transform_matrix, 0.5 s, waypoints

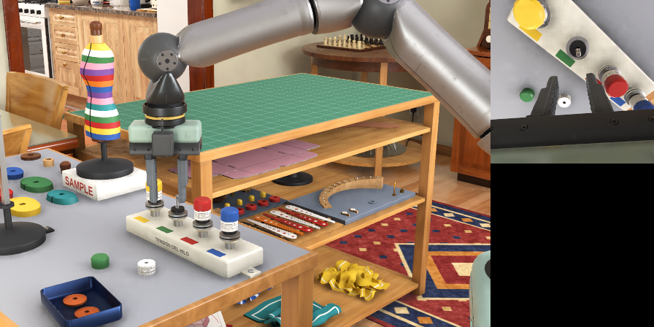R 629 107 98, 0 0 -100, -97 -26 0, 36. Base. Camera 207 1084 465, 27 -92 -29, -96 -28 0
matrix: 0.259 -0.966 0.001 0.629 -0.966 -0.259 -0.001 0.107 0.001 -0.001 -1.000 0.098; gripper: 0.036
base: 0.000 0.000 0.000

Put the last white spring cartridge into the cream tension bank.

matrix: 0.260 -0.966 0.001 0.631 -0.966 -0.260 0.000 0.196 0.001 -0.001 -1.000 0.051; gripper: 0.038
